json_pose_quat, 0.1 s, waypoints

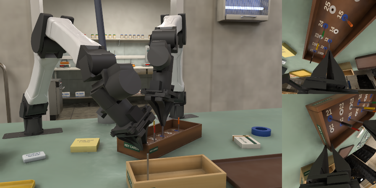R 447 -32 43, 7 63 -77, -36 74 57, 15. L 373 71 75, 17 -19 -97, 75 66 0, 3. Camera 1027 -263 262, -92 37 -14, 37 93 -1
{"right": {"position": [0.447, -0.032, 0.043], "rotation": [0.094, -0.161, 0.927, 0.325], "gripper": 0.015}, "left": {"position": [0.373, 0.071, 0.075], "rotation": [0.117, 0.410, 0.903, -0.053], "gripper": 0.003}}

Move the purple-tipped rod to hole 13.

{"right": {"rotation": [0.095, -0.161, 0.926, 0.329]}, "left": {"position": [0.371, 0.071, 0.071], "rotation": [0.121, 0.408, 0.903, -0.054], "gripper": 0.000}}
